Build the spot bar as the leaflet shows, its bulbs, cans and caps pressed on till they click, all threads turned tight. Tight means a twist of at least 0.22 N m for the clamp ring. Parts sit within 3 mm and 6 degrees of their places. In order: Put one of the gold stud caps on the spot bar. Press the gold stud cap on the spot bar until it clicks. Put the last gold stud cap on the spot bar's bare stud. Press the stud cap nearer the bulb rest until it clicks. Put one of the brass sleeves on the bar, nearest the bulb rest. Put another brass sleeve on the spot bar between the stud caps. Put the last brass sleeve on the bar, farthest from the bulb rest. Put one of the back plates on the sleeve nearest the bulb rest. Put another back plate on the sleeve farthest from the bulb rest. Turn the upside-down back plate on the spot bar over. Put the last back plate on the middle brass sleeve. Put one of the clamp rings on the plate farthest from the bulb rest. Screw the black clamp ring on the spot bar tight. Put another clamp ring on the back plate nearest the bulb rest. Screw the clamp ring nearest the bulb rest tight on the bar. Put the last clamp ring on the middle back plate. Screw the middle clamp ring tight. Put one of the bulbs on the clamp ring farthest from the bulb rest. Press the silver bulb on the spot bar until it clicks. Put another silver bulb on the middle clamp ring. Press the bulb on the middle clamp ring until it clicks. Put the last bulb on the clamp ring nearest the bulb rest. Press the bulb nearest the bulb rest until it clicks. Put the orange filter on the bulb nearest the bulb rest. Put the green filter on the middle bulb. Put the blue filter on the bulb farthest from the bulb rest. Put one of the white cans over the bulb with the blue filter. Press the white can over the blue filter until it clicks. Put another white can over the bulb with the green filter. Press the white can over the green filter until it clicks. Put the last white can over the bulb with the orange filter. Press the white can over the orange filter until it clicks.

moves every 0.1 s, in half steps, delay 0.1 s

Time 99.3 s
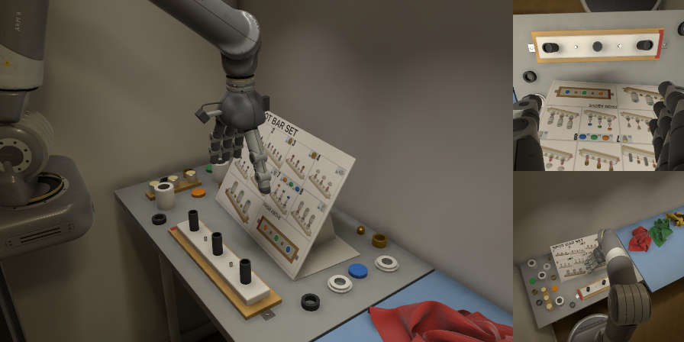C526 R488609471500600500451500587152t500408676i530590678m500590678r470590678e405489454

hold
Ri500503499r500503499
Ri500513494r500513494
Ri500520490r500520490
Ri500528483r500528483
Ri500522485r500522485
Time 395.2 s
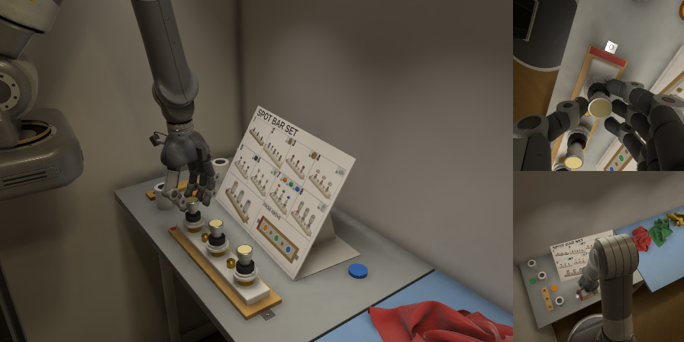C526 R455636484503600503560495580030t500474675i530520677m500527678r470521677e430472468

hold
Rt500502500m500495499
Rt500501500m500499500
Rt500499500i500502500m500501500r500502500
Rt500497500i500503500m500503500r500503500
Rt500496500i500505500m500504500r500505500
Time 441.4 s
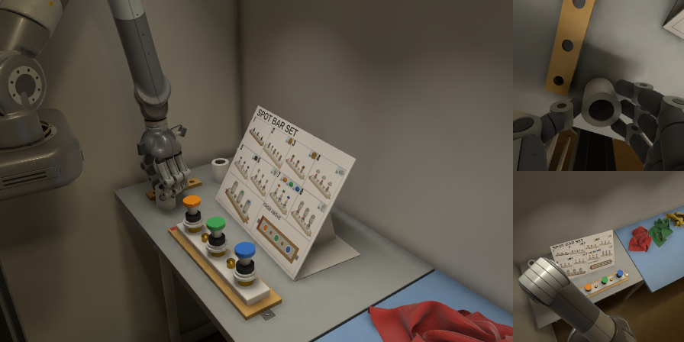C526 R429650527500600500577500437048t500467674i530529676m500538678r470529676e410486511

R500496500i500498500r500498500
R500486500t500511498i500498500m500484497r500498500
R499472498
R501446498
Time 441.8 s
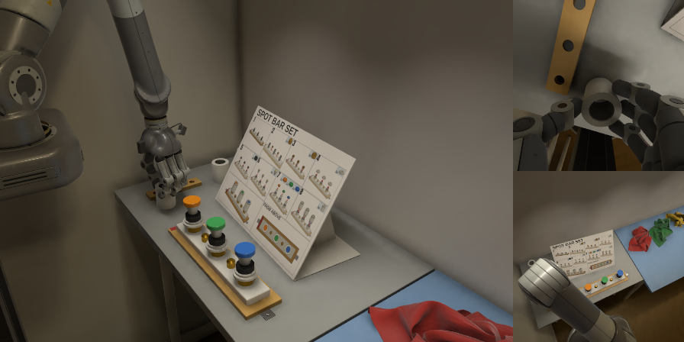C526 R429648527500600500577500437048t500467675i530526676m500538678r470526676e409485510

R506424492
R514410477t500512497i500499500m500482497r500499500
R526406459
R542408438
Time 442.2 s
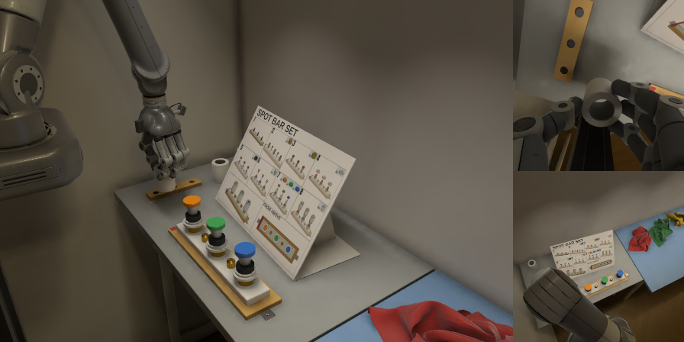C526 R432631524500600501577501437048t500468675i530525676m500539679r470525676e400474500

R553418418
R562440405t500511497m500484497r500499500
R565462402498502499500t500510498m500485497
R567482401t500509498i500501500
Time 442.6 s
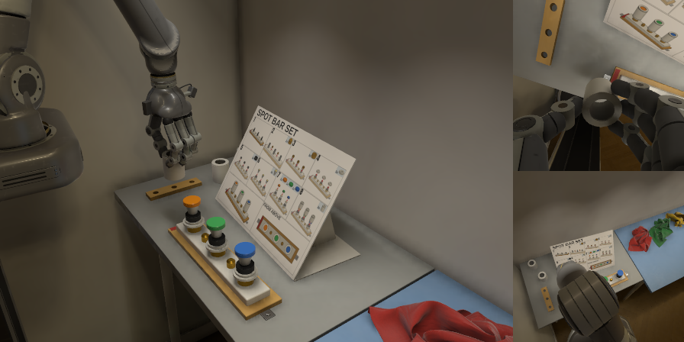C526 R444615505500600501577501436048t500468675i530525676m500539679r470525676e397463480

R567494399m500484497
R566500398t500508498i500501501m500485497
R566500398r500501500
R565500400498502501500m500484497
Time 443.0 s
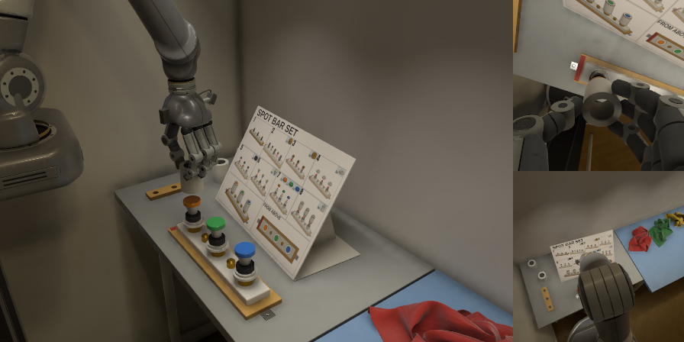C526 R458614483500600501577501436048t500467675i530526677m500539679r470525676e403462472

R565500402m500485497
R567500401t500507499
R567500399
R565500400
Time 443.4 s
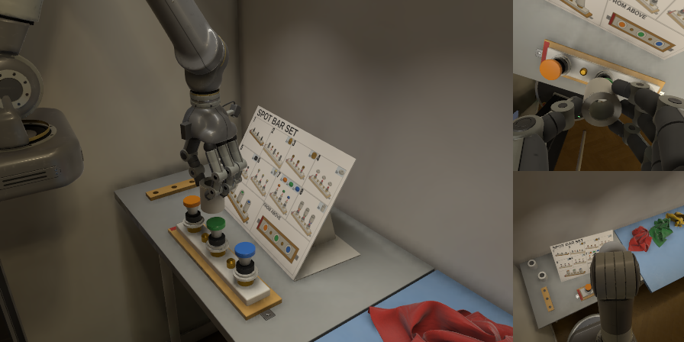C526 R472614460499600501576501435048t500467676i530526677m500538679r470526676e414464468

R562502405t500507498i500501500m500487498r500501501
R555506415m500488498
R545512431t500506499
R530516454i500501500m500489498r500501500
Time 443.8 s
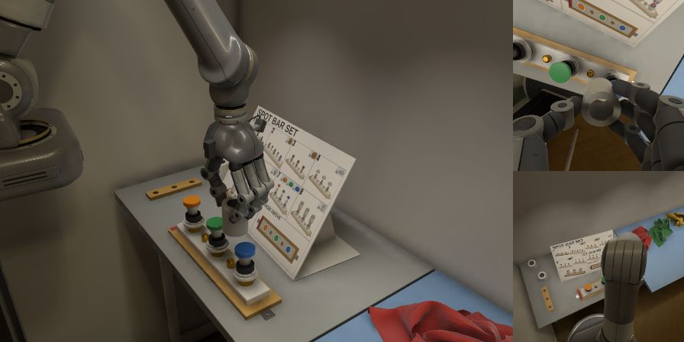C526 R485615440499600501576501435048t500467676i530527677m500538679r470527677e426468463

R517516474t500505499
R507508490m500488498
R501502498m500487497
Rt500507498
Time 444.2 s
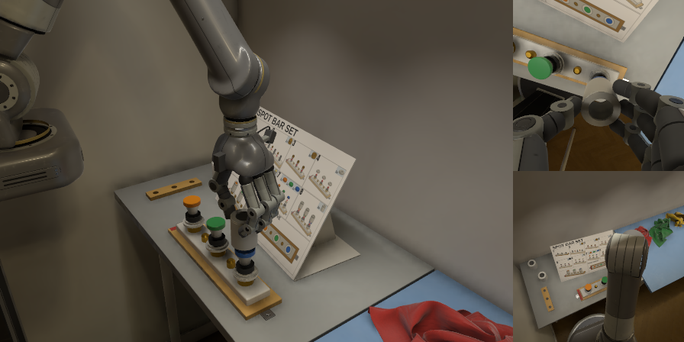C526 R489618435500600500576500435049t500466676i530527677m500538679r470528677e432472461

Rm500487497r500499500
Rt500509498i500499500m500487497
R498502501498502499500m500486497
R499506502497502497500t500510498r500498500
R499510502r500499500
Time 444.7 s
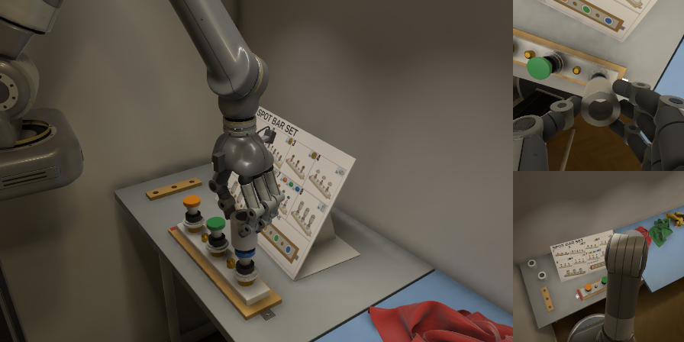C526 R488618435500600499576499435048t500466676i530527677m500537679r470527677e432472461

R500512500t500509498m500488498
R501510498t500507498i500501500m500489498r500501500
R500506500t500506499
R500504500t500505499r500502500
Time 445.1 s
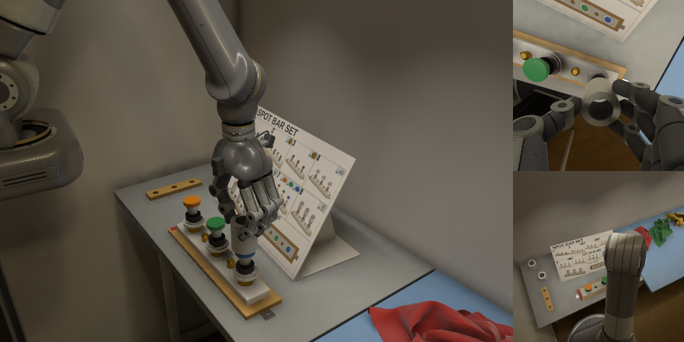C526 R488620435501600499576498435048t500466676i530526677m500538679r470526677e433473461

R500504500i500501500m500489498
R500504500m500488497
R500504500t500507498m500487497r500499500
R498504501t500509498i500499500m500486497
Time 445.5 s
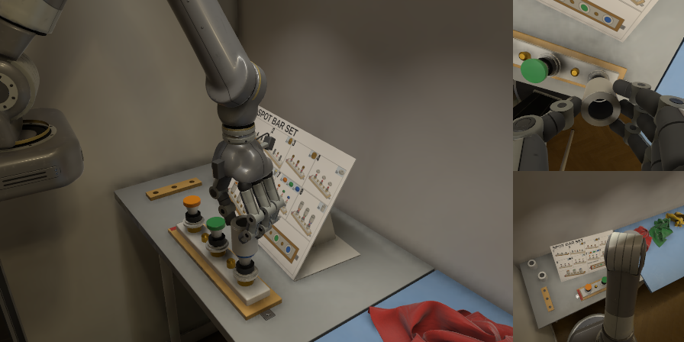C526 R488622435501600499576498435049t500466676i530528677m500537679r470528677e434473461

R500508500t500511497i500498499r500498499
R500510500m500486497
R500510500t500510498i500499500r500499500
R500510500
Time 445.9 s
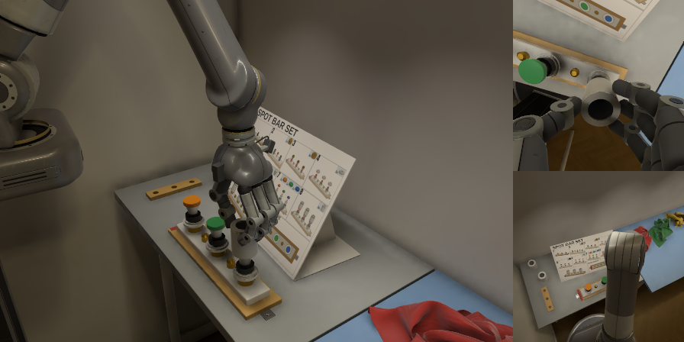C526 R488623435501600499576498435048t500466676i530526677m500537679r470526677e435474461

R500510500
R500510500m500487498
R500510500t500508498m500488498r500501500
R500510500t500507498i500501500
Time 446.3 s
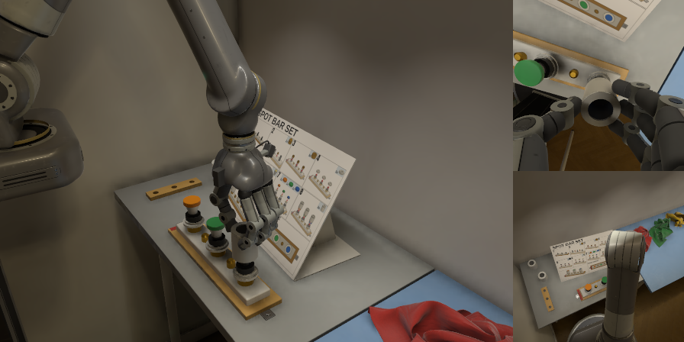C526 R488626435501600499576498435048t500466676i530526677m500537679r470526677e437475461

R500510500t500505499m500489498
R500510500r500502501
R500510500i500501500m500488497r500501500
R500510500m500487497
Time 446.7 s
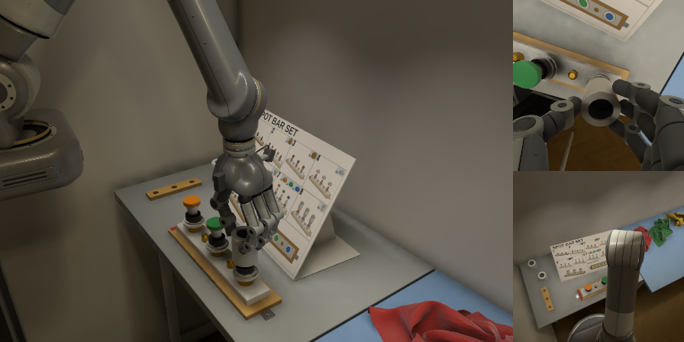C526 R488628435501600499576498435049t500466676i530527677m500538679r470527677e439477461

R498510501
R498512501t500508498i500499500r500499500
R500512500t500510498m500487497
R500510500m500486497
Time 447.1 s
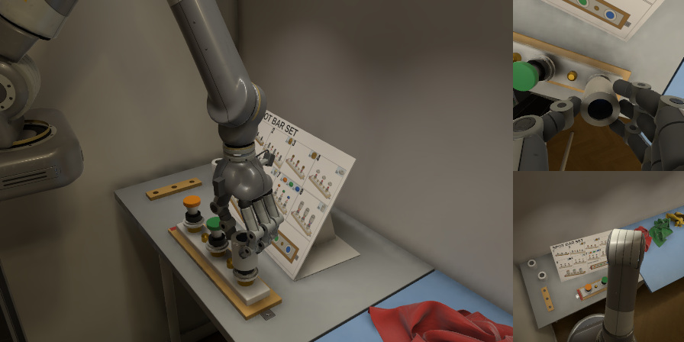C526 R488631435501600499576498435048t500465676i530528677m500537679r470528677e441478460

R500508500r500499500
R499510498t500508498m500488498
R499510498t500507498i500501500m500489498r500501500
R500510500t500506498
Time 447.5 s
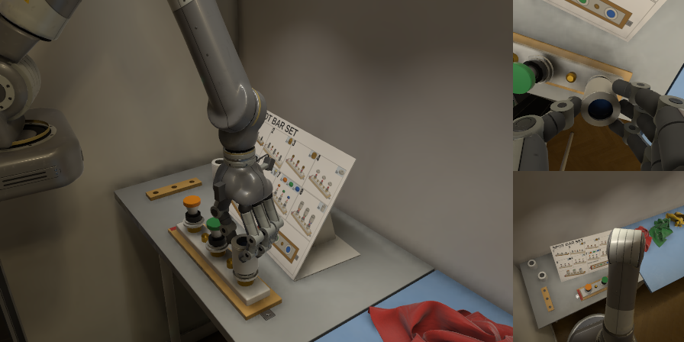C526 R488633435501600499576498435048t500466676i530527677m500537679r470526677e443479460

R501510502t500505499m500489498
R500508500m500488497
R500506500t500508498i500499500m500486497r500499500
Rt500511498i500498500m500486497r500498500
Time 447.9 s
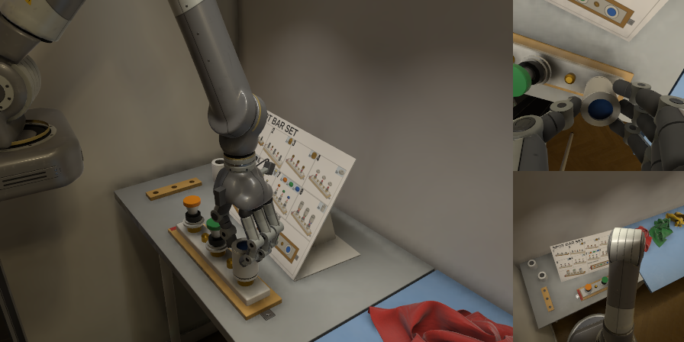C526 R488636435501600499576498435049t500465676i530527677m500537679r470527677e444481459

Rt500511497m500486497
hold
Rt500506499m500492499
Rt500501500i500501500m500498500r500501500
Rt500498500i500502500m500501500r500502500
Rt500497500i500504500m500502500r500504500
Rt500496500i500505500m500503500r500505500
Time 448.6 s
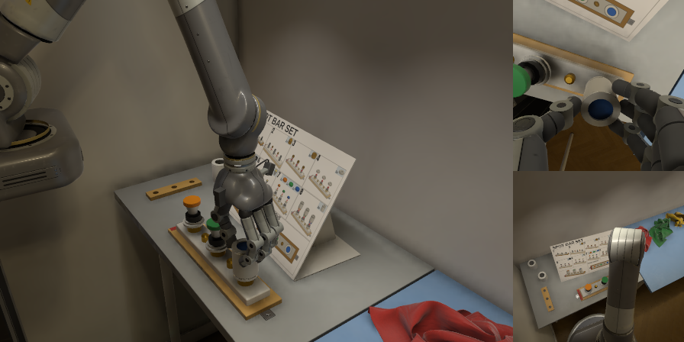C526 R488636435501600499576498435051t500464676i530527677m500539679r470527677e444481459

Rt500494499i500510500m500506499r500510500
Rt500493500i500511501r500511501
Rt500495500i500509501m500502500r500509501
Rm500498500
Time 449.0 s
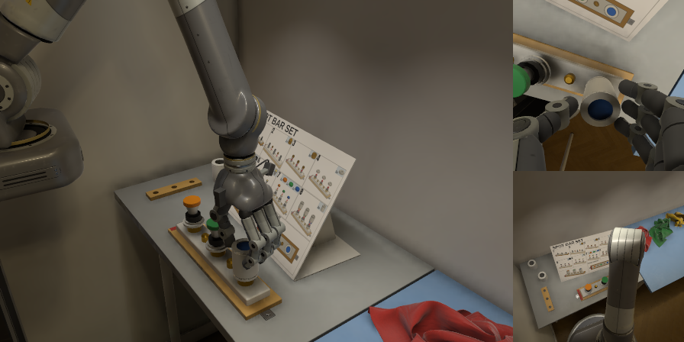C526 R488636435501600499576498435062t500458676i530537678m500544678r470537678e444481459

hold
hold
Ri500501500r500501500
hold
R500498500
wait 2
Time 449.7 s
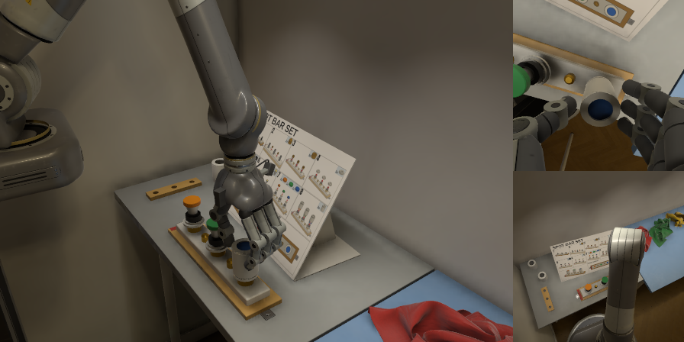C526 R488636435501600499576498435062t500457676i530541678m500542678r470541678e444481459

R500496500
R502488499
R501478498501500502500
R503472497
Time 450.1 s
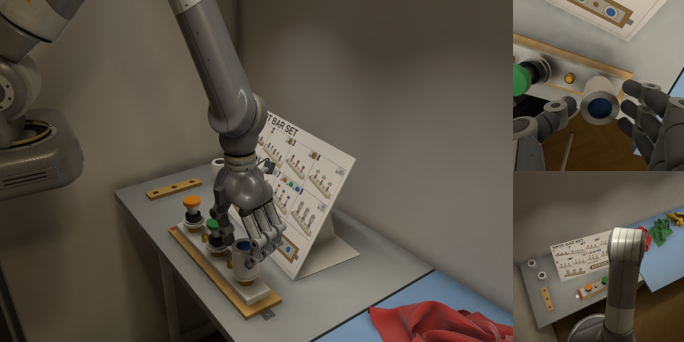C526 R489634435501600499576498435062t500457676i530541678m500542678r470541678e443480460

R503472497502498501500t500507500i500493500m500493500r500493500
R501478498t500512500i500488500m500488500r500488500
R501486498t500512500i500488500m500487500r500488500
R502494499t500513500i500488500m500487500r500488500
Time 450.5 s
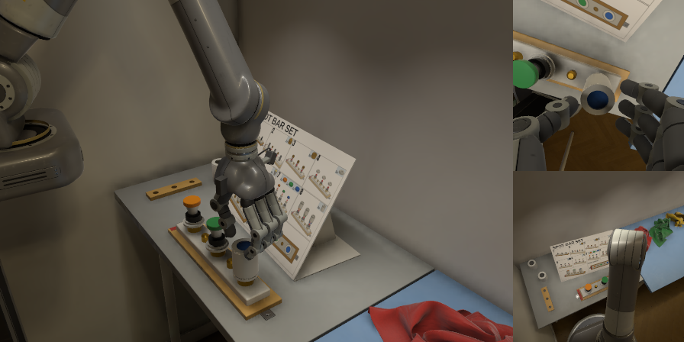C526 R489629434500600500576500435052t500462676i530535678m500536679r470535678e440477459

Rt500504499i500498499m500498499r500498499
R500502500t500502500i500499500m500498500r500498500
Rt500502500i500499500m500498500r500499500
R500502500t500506499i500496500m500495500r500496500
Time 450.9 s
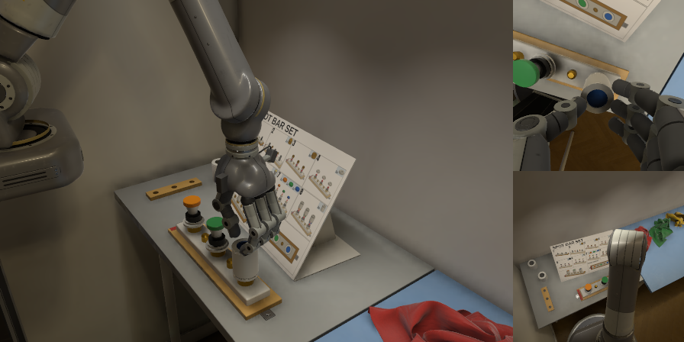C526 R489628434500600500576500435034t500471676i530527678m500528678r470527678e440477459

R500502500t500503500m500497500r500497500
R500502500t500503499i500499500m500498499
R500504500t500500501i500499500m500499500
R500508500
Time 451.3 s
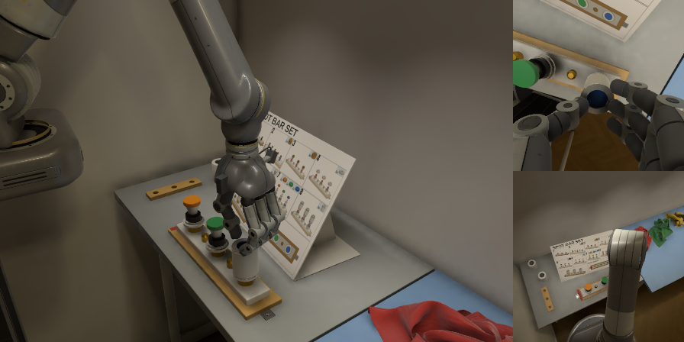C526 R489628434500600500576500435026t500474676i530524678m500524678r470524678e440477459

R500512500
R500512500
R500510500t500500499m500501500
R499514502
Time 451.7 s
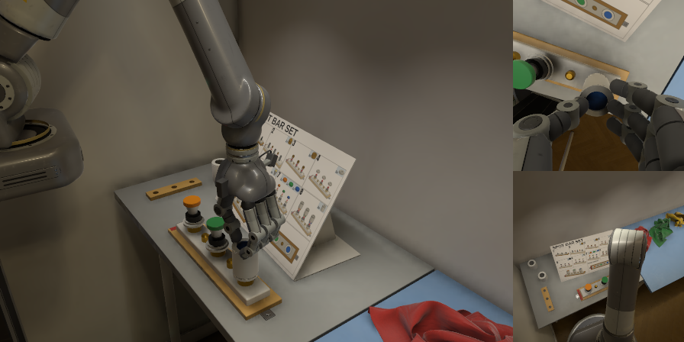C526 R489630434500600500576500435025t500474676i530523678m500522677r470524678e441478459

R499516502m500502501
R499518502m500502502
R499520502t500501500m500502501
R499518502t500505499i500498500m500501502r500498500
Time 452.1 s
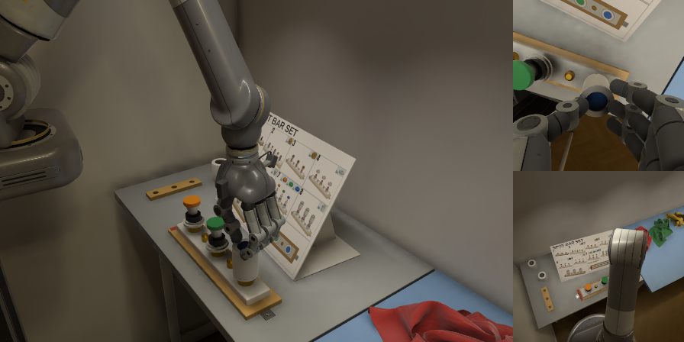C526 R490631434501600500576499435026t500473675i530523678m500522676r470524678e442479459

Rt500508498i500497499m500500501r500496499
Rt500509498i500497499m500499501
hold
R500514500t500507498i500499500m500499501r500500499
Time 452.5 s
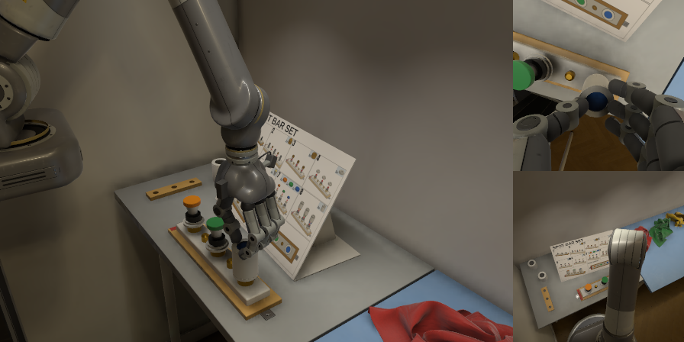C526 R489631434501600500576499435026t500474675i530521677m500523676r470521677e442479459

R500502500t500498500i500508501m500506502r500508501
R500482500t500486500i500518501m500515502r500518501
R500450500t500480501i500522501m500520502r500522501
R498424507t500482501
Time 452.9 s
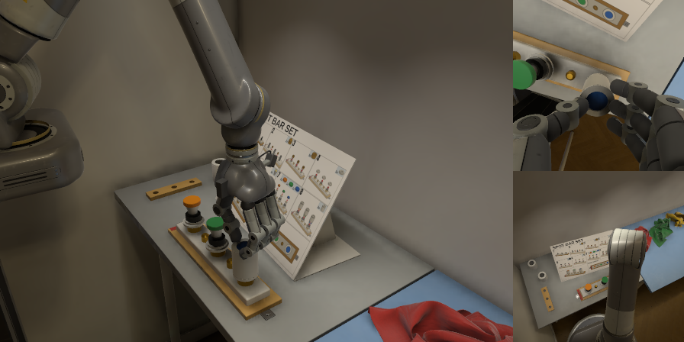C526 R489629434500600500576500435033t500472675i530527678m500528677r470527678e441478459

R495412518500498500500
R494408535501494502500
R490408559501490502500
R485416584499486502500
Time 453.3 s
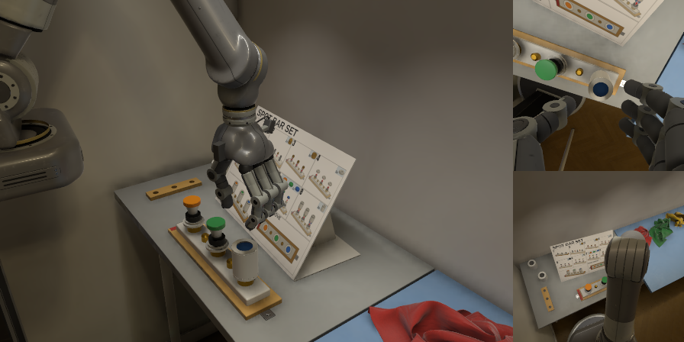C526 R489611438501600500578500437064t500455676i530543678m500543678r470543678e426468461

R480436604499484502500
R481458614501482502500
R480480616501482502500
R480494616500482500500
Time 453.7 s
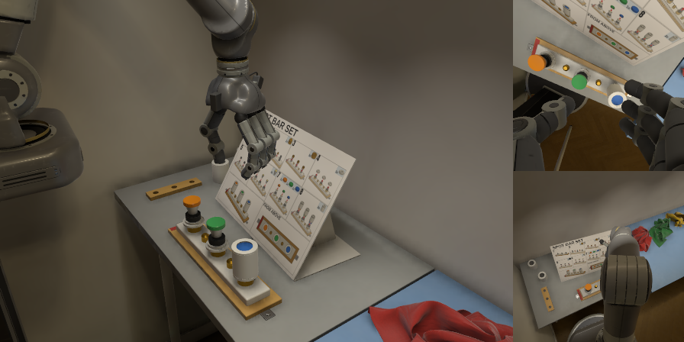C526 R485596460500600500584500447065t500455676i530543678m500543678r470543678e411462463

R478500617500482500500
R478500617501484502500
R479500614502484501500
R481502614502482499500
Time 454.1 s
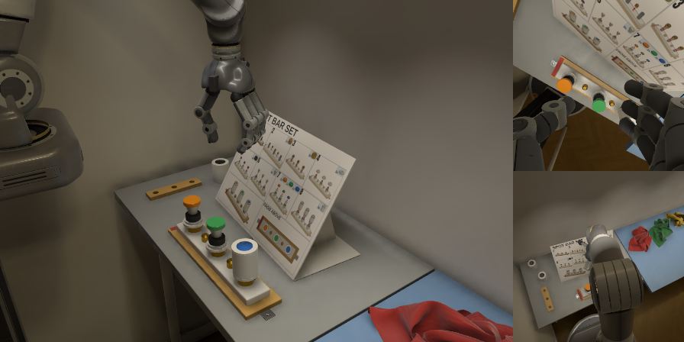C526 R480595486500600499591500458065t500455676i530543678m500543678r470543678e407462469

R479502614500482500500
R479500614500482500500
R481500614502482499500
R481500614502484501500
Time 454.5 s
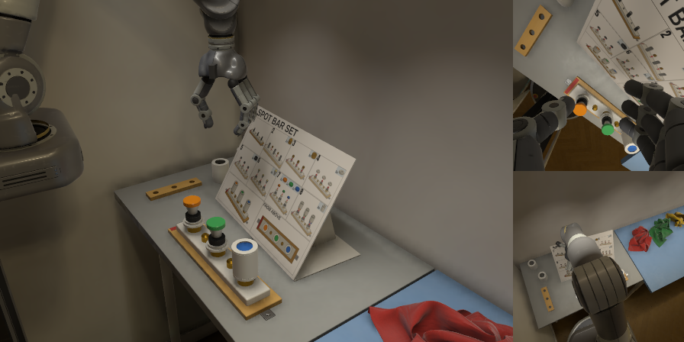C526 R476595511500600499596499471065t500455676i530543678m500543678r470543678e407464477

R479500614502484501500
R479504614502482499500
R479514614502482499500
R480528610502484499500
